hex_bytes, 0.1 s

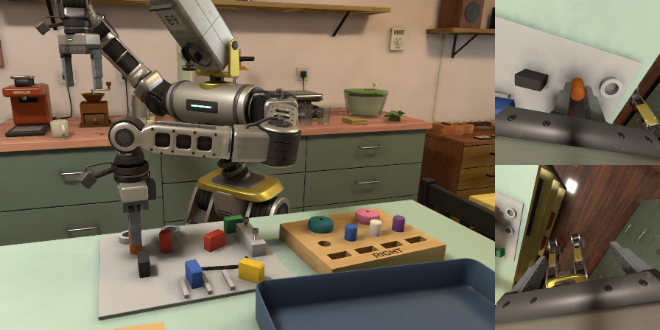R -422 85 1068, 0 100 0, -83 0 56, 110. L -223 362 754, 0 100 0, -37 0 93, 23. Base. Camera 408, 0 27 96, 100 -1 0

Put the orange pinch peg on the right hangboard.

8008008008008008000007F57F4761800800800FFF800800800
